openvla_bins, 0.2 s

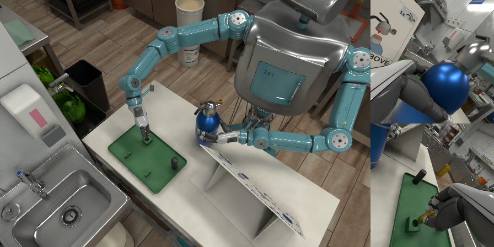R -174 35 1097, 1 61 79, 29 76 -59, 9, tips 15 36 124, 24 60 125, 6 59 125. L 98 5 1070, -68 -54 49, 73 -57 38, 94, tips 15 10 124, 21 -100 125, 5 -99 127. Camera 1030, 2 -55 -83

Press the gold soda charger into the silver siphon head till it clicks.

141 109 101 128 128 128 0 128 128 128 128 128 128 128 128 128 128 128 128 128 128 128 211 128 128 128 128 128 128 128 128 128
